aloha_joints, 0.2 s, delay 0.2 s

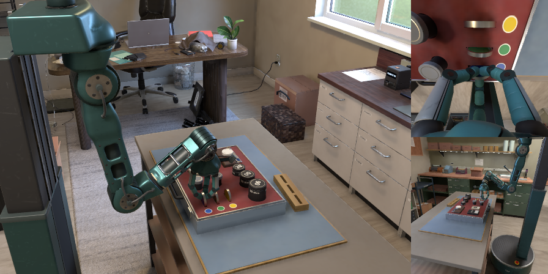R joints -15 1 123 33 -100 137, 359 137 96, -5 -1 -100, -31 -95 2, 4, tips 0 -8 150, 7 4 150, -12 7 152. Torso joints 716. Base. Camera 220 -1000 885, 11 89 -45, 99 -13 -1
[-0.260, 0.019, 2.148, 0.583, -1.750, 2.394, 0.02, 0.000, -0.008, 0.150, 0.007, 0.004, 0.150, -0.012, 0.007, 0.152, 0.716, 0.000, 0.000, 0.000]

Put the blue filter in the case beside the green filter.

[-0.261, 0.009, 2.126, 0.580, -1.724, 2.376, 0.00, 0.000, 0.004, 0.144, -0.009, -0.005, 0.139, 0.009, -0.005, 0.139, 0.716, 0.000, 0.000, 0.001]
